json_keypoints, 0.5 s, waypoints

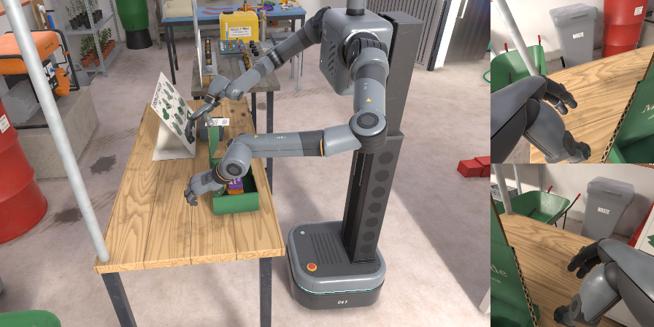R 621 13 956, -8 44 -90, 99 10 -4, 57, tips 17 10 124, 27 84 124, 6 84 124, -16 83 121. L 592 374 952, -1 -44 -90, -100 -9 5, 58, tips 17 -10 124, 27 -84 125, 6 -84 124, -16 -84 121. Base. Camera 495 1281 1655, -3 -83 -55, -100 6 -3
{"right": {"points": [630.1, -39.0, 1063.8, 582.0, 9.6, 957.8, 659.1, 17.4, 954.8], "thumb": [16.7, 9.7, 123.6], "index": [26.9, 83.8, 124.3], "middle": [5.6, 83.6, 124.3], "ring": [-15.9, 83.4, 120.9]}, "left": {"points": [593.3, 427.3, 1059.9, 553.9, 370.8, 954.3, 631.1, 377.5, 950.4], "thumb": [17.0, -9.8, 123.5], "index": [26.9, -83.6, 124.9], "middle": [5.6, -84.3, 124.3], "ring": [-15.9, -83.7, 120.8]}, "base": [0.0, 0.0, 0.000]}

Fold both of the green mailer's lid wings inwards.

{"right": {"points": [628.2, -38.7, 1064.3, 580.8, 10.5, 958.2, 658.0, 17.8, 955.5], "thumb": [16.8, 10.1, 123.1], "index": [26.6, 84.1, 124.5], "middle": [5.6, 83.3, 124.2], "ring": [-16.0, 83.6, 120.9]}, "left": {"points": [591.5, 427.2, 1061.2, 552.6, 370.9, 955.2, 629.8, 377.9, 951.6], "thumb": [16.3, -9.3, 123.5], "index": [26.8, -84.4, 124.1], "middle": [5.6, -84.7, 124.2], "ring": [-16.3, -83.8, 120.9]}}
